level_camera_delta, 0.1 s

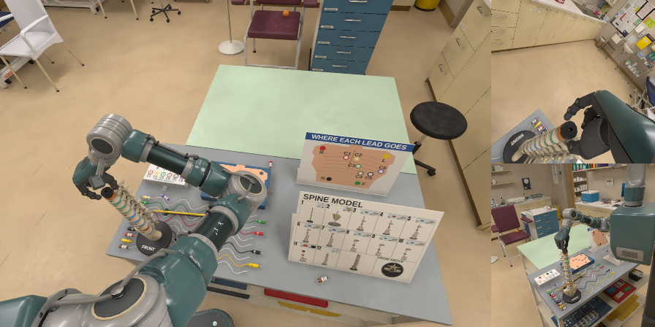R -411 577 328, -1 100 0, -99 -1 -11, 14, tips 2 26 125, 28 66 126, 7 44 70, -10 41 62, -21 40 56. Base. Camera 969, -4 82 58, 100 5 0

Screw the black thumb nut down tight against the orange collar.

R500500500500500500486t501511499i501490498m500500499r500500499l500500500 B500500500
